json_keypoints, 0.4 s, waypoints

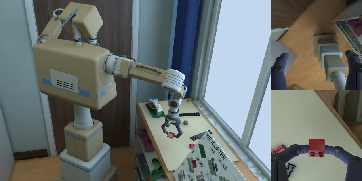R 136 -548 938, 0 0 -100, 11 99 0, 26, tips 0 -22 130, 0 21 130. L 374 166 1181, 0 0 -100, 0 -100 0, 126, tips 0 75 146, 0 -74 147. Base. Camera -1020 -885 1857, 79 40 -46, 46 -89 3
{"right": {"points": [136.2, -547.5, 1057.8, 133.5, -570.3, 937.9, 138.5, -525.0, 937.8], "thumb": [0.0, -21.5, 129.5], "index": [0.0, 20.6, 130.1]}, "left": {"points": [374.0, 166.1, 1301.4, 373.8, 93.3, 1181.3, 373.8, 239.4, 1181.6], "thumb": [0.0, 74.6, 146.0], "index": [0.0, -74.1, 146.5]}, "base": [0.0, 0.0, 0.000]}

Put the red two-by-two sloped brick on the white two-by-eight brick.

{"right": {"points": [183.9, -512.1, 1064.2, 193.2, -524.6, 944.2, 174.1, -500.0, 944.2], "thumb": [0.0, -6.6, 121.8], "index": [0.0, -1.8, 117.3]}, "left": {"points": [374.1, 166.7, 1301.5, 373.9, 93.7, 1181.5, 373.8, 239.8, 1181.5]}}
